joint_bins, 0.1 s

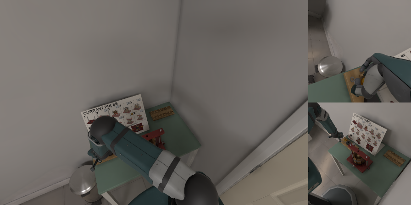R joints -34 78 86 -21 0, 538 340 40, 0 0 -100, 83 56 0, 12, tips 17 28 106, 17 67 108, 6 43 75. Torso joints 842. Base. Camera 14 143 1014, 64 -26 -72, -38 -93 0

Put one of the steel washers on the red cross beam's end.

128 131 126 127 128 33 128 128 128 128 128 128 128 128 128 128 128 128 128
